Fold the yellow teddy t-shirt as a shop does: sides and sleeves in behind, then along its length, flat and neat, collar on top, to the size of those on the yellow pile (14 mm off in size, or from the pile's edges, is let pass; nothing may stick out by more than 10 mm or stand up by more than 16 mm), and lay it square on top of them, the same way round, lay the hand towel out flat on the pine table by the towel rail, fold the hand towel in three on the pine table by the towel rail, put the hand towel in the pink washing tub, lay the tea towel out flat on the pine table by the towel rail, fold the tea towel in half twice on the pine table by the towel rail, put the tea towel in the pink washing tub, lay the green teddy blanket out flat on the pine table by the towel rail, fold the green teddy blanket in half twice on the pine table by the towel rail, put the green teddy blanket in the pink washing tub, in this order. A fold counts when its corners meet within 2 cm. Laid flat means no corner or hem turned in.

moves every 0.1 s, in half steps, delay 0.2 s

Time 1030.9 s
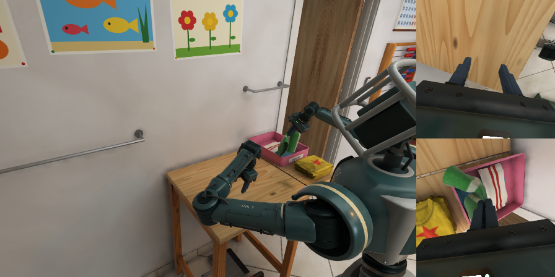C526 R622643564472585546456447572003e691618492 L537663461486597522550526417055e503627389

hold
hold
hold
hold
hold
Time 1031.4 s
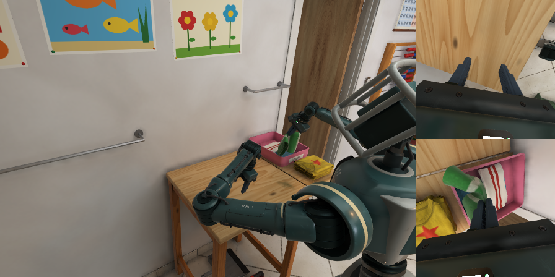C526 R622643564472585546456447572003e691618492 L537663461486597522550526417055e503627389

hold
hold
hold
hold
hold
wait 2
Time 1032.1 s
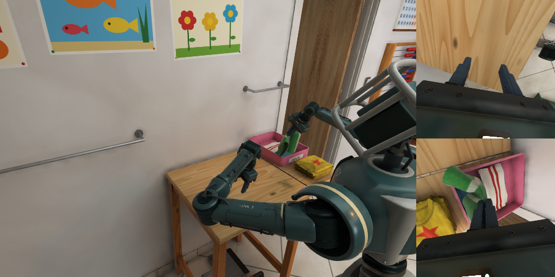C526 R622643564472585546456447572003e691618492 L537663461486597522550526417055e503627389

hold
R502488508505500503500
R503478518510500506500
R503472521512500507500
R504474524512500507500
R504482535514500509500
